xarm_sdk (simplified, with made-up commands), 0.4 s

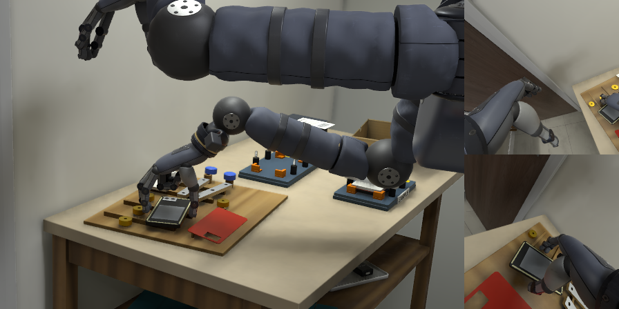R 588 -178 35, 2 0 -100, 98 18 2, 75, tips 15 2 125, 23 92 125, 6 92 125, -10 40 66, -21 39 60. L 611 -3 357, 0 0 -100, -100 0 0, 96, tips 15 12 123, 21 -106 124, 4 -106 125, -13 -107 122, -28 -104 102. Base. Camera 72 1142 578, 28 -92 -29, -95 -30 6
right.set_servo_cartesian([588.3, -177.6, 34.6, 178.6, 0.1, 100.6])
right.set_gripper_position(665)
right.move_thumb(14.7, 1.9, 124.6)
right.move_index(23.5, 91.9, 125.4)
right.move_middle(6.3, 92.0, 125.1)
right.move_ring(-9.9, 40.3, 66.4)
right.move_little(-21.3, 39.5, 59.9)
left.set_servo_cartesian([611.0, -3.3, 357.4, 180.0, 0.0, -90.0])
left.set_gripper_position(850)
left.move_thumb(15.1, 12.0, 123.1)
left.move_index(21.1, -105.7, 124.2)
left.move_middle(4.0, -106.2, 125.3)
left.move_ring(-12.5, -106.9, 121.5)
left.move_little(-28.1, -104.4, 102.2)
base.move(0.0, 0.0, 0.0)

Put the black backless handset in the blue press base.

right.set_servo_cartesian([588.6, -177.9, 27.9, 178.6, 0.2, 100.6])
right.set_gripper_position(666)
right.move_thumb(14.8, 1.5, 124.6)
right.move_index(23.5, 92.1, 125.4)
right.move_middle(6.3, 92.5, 125.1)
right.move_ring(-9.9, 40.3, 66.5)
right.move_little(-21.1, 39.5, 60.0)
left.set_servo_cartesian([610.9, -3.4, 357.5, 180.0, 0.0, -90.0])
